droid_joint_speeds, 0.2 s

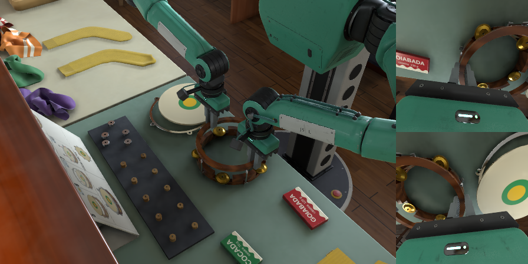R joints 91 19 -105 112 -95 76 -87, 453 1 73, -1 0 -100, 2 -100 0, 14. L joints 90 50 -105 125 81 -77 76, 452 198 70, -1 -1 -100, 1 -100 1, 14. Torso joints 590. Base. Camera 967 675 877, -40 -58 -71, -82 58 -1

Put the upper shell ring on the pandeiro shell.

[-0.03, 0.00, -0.03, -0.02, -0.04, -0.02, 0.00, 0.92, -0.04, -0.01, -0.02, -0.02, -0.05, 0.03, 0.00, 0.91, 0.000, 0.000, 0.000, 0.00]
